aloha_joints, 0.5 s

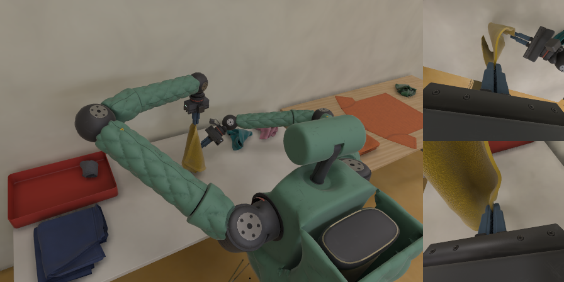R joints 78 42 -93 105 119 -35 -51, 748 20 966, 0 84 -55, 100 0 0, 3. L joints 119 38 -108 112 111 -82 75, 694 91 1193, 0 0 -100, 11 -99 0, 2. Torso joints 706. Base. Camera -257 600 1990, 64 -41 -65, -48 -88 9
[2.071, 0.656, -1.883, 1.949, 1.931, -1.431, 1.316, 0.02, 1.362, 0.739, -1.619, 1.830, 2.072, -0.608, -0.883, 0.03, 0.706, 0.000, 0.000, 0.000]

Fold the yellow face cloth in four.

[2.047, 0.724, -1.861, 2.001, 1.900, -1.454, 0.956, 0.01, 1.546, 0.758, -1.743, 1.914, 1.916, -0.721, -0.644, 0.00, 0.704, 0.000, 0.000, 0.000]
